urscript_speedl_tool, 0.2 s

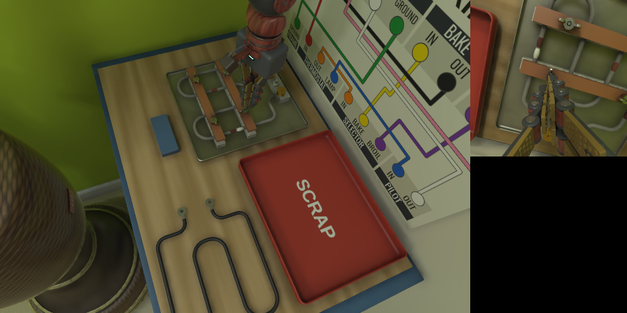R 76 551 424, 0 100 0, -67 0 74, 0. Camera 651, 6 89 44, 100 -7 0

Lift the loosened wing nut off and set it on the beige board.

speedl(in_tool([0.048, 0.019, -0.002, 0.00, 0.00, 0.00]), a=5)
rq_move(194)
